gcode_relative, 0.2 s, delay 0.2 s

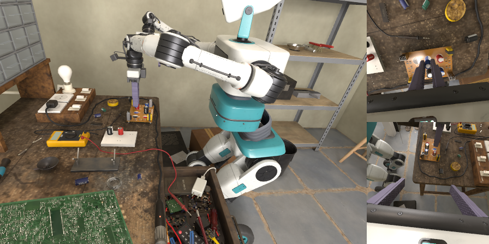R 454 -315 167, 2 62 -79, 100 -3 0, 128. L 484 -39 62, 0 0 -100, -2 -100 0, 16. Base. Camera 384 824 486, -12 -85 -51, -99 9 9

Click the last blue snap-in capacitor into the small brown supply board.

T1 G91 G1 X0.0 Y0.0 Z0.0 A0.0 B0.0 C0.0 S128.0
T2 G91 G1 X0.0 Y-0.2 Z-5.8 A0.0 B0.0 C0.0 S0.4
